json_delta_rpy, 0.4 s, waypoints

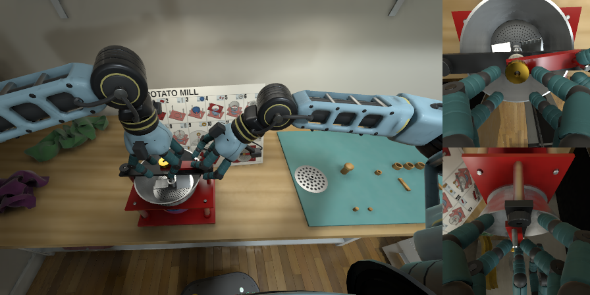R 392 -7 1056, 8 67 -74, -99 12 0, 50, tips 19 -33 131, 19 33 131, -19 13 131, -19 -13 131. L 383 88 1069, 0 1 -100, -17 -98 -1, 35, tips 19 25 131, 19 -26 131, -19 -25 131, -19 25 131. Base. Camera 130 -13 1410, 64 -11 -76, -16 -99 0

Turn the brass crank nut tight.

{"right": {"position": {"x": -0.1, "y": -0.1, "z": 0.1}, "index": {"index_x": 0.0, "index_y": 0.7, "index_z": 0.0}, "middle": {"middle_x": 0.0, "middle_y": -0.4, "middle_z": 0.3}, "ring": {"ring_x": 0.0, "ring_y": 0.2, "ring_z": 0.0}}, "left": {"position": {"x": 6.3, "y": -17.1, "z": 0.0}, "rotation": {"roll": 0.1, "pitch": -0.1, "yaw": 61.4}, "thumb": {"thumb_x": 0.0, "thumb_y": -0.1, "thumb_z": 0.0}, "index": {"index_x": 0.0, "index_y": 0.3, "index_z": 0.0}, "middle": {"middle_x": 0.0, "middle_y": 0.2, "middle_z": -0.4}, "ring": {"ring_x": 0.0, "ring_y": -0.7, "ring_z": -0.4}}, "base": {"forward": 0.0, "left": -0.1, "turn_left": 0.0}}
